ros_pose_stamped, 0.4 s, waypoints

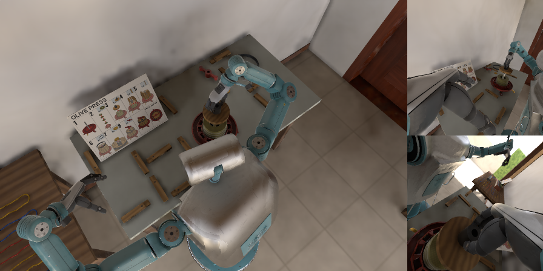R 392 -277 1021, 0 0 -100, 14 99 0, 34, tips 15 22 124, 21 72 126, 4 71 125. L 363 323 1165, -41 -58 -71, -82 57 0, 96, tips 15 12 123, 21 -106 124, 4 -106 125. Base. Camera -36 246 2107, 30 -31 -90, -70 -71 1
right_pose: {position: {x: 0.3919, y: -0.2773, z: 1.0213}, orientation: {x: -0.068, y: -0.998, z: -0.002, w: 0.000}}
right_gripper: {position: 0.0344}
right_thumb: {thumb_x: 0.0151, thumb_y: 0.0219, thumb_z: 0.1242}
right_index: {index_x: 0.0212, index_y: 0.0718, index_z: 0.1257}
right_middle: {middle_x: 0.0038, middle_y: 0.0709, middle_z: 0.1252}
left_pose: {position: {x: 0.3626, y: 0.3234, z: 1.1648}, orientation: {x: 0.425, y: -0.820, z: 0.178, w: 0.340}}
left_gripper: {position: 0.0960}
left_thumb: {thumb_x: 0.0152, thumb_y: 0.0120, thumb_z: 0.1231}
left_index: {index_x: 0.0212, index_y: -0.1057, index_z: 0.1242}
left_middle: {middle_x: 0.0041, middle_y: -0.1062, middle_z: 0.1253}
base: {forward: 0.0000, left: 0.0000, turn_left: 0.000}

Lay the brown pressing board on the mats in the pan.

right_pose: {position: {x: 0.3915, y: -0.2765, z: 0.9856}, orientation: {x: -0.068, y: -0.998, z: -0.002, w: 0.000}}
right_gripper: {position: 0.0193}
right_thumb: {thumb_x: 0.0163, thumb_y: 0.0419, thumb_z: 0.1192}
right_index: {index_x: 0.0205, index_y: 0.0576, index_z: 0.1224}
right_middle: {middle_x: 0.0041, middle_y: 0.0647, middle_z: 0.1232}
left_pose: {position: {x: 0.3624, y: 0.3236, z: 1.1649}, orientation: {x: 0.425, y: -0.820, z: 0.178, w: 0.340}}
